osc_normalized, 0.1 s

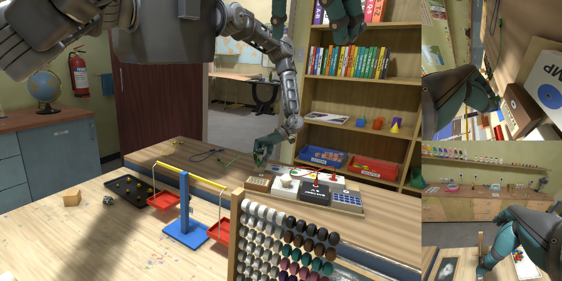R 616 -205 566, 10 44 -89, 98 -19 1, 96, tips 15 -12 123, 21 106 124, 4 106 125, -13 107 122. L 195 294 97, 29 -69 -66, 93 37 2, 0, tips 17 -37 124, 16 -59 126, 7 -45 63, -10 -43 56. Base. Camera 801 -549 539, -69 64 -33, 68 74 2

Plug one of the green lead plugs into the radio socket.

[0.000, 0.000, 0.000, 0.000, 0.000, 0.000, -1.00, 0.000, 0.000, 0.000, 0.000, 0.000, 0.000, 0.000, 0.000, 0.000, 0.000, 0.000, 0.000, 0.021, 0.000, -0.015, -0.035, -0.012, 0.014, 1.00, 0.000, 0.000, 0.000, 0.000, 0.000, 0.000, 0.000, 0.000, 0.000, 0.000, 0.000, 0.000, 0.000, 0.000, 0.000]
